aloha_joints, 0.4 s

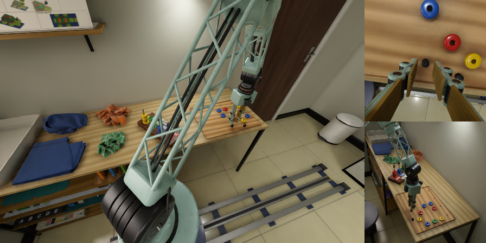R joints 147 42 104 0 34 -57, -613 -417 70, 0 0 -100, -100 1 0, 34. Torso joints 54. Base. Head -108 44. Camera -45 132 727, -22 -69 -69, -95 31 0
[2.568, 0.733, 1.820, 0.006, 0.590, -0.992, 0.19, 0.054, 0.000, 0.000, 0.000, -1.883, 0.767]

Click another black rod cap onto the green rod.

[2.567, 0.758, 1.827, 0.003, 0.556, -0.989, 0.19, 0.054, 0.000, 0.000, 0.000, -1.882, 0.767]
